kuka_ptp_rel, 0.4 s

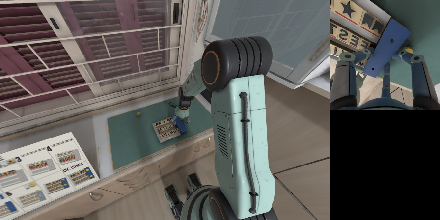R joints 13 24 112 8 34 69, 419 -95 51, 0 4 -100, 2 -100 -4, 40, tips 0 -36 147, 18 17 144, -18 17 143. Torso joints 188. Base. Camera 49 179 685, 60 -26 -75, -40 -92 0

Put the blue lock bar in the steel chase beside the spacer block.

PTP_REL {A1 1.47, A2 0.61, A3 -0.48, A4 5.96, A5 1.40, A6 -6.40}
GRIP(26.9)
SET_thumb({thumb_x 0.0, thumb_y -18.2, thumb_z 5.3})
SET_index({index_x 8.4, index_y 11.4, index_z 4.7})
SET_middle({middle_x -8.1, middle_y 11.9, middle_z 4.6})
